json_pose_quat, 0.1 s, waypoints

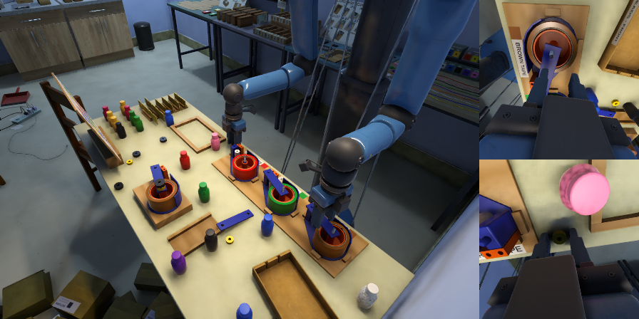R 292 -257 8, 0 0 -100, 0 -100 0, 35. L 378 247 97, 1 0 -100, 99 -16 1, 37. Base. Camera 828 456 694, -47 -59 -66, -78 62 0
{"right": {"position": [0.292, -0.257, 0.008], "rotation": [0.000, 1.000, 0.001, -0.001], "gripper": 0.035}, "left": {"position": [0.378, 0.247, 0.097], "rotation": [0.001, 0.760, 0.650, 0.003], "gripper": 0.037}, "base": [0.000, 0.000, 0.000]}

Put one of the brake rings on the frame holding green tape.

{"right": {"position": [0.292, -0.257, 0.007], "rotation": [0.001, 1.000, 0.005, -0.001], "gripper": 0.000}, "left": {"position": [0.451, 0.285, 0.096], "rotation": [-0.001, 0.683, 0.730, -0.001]}}
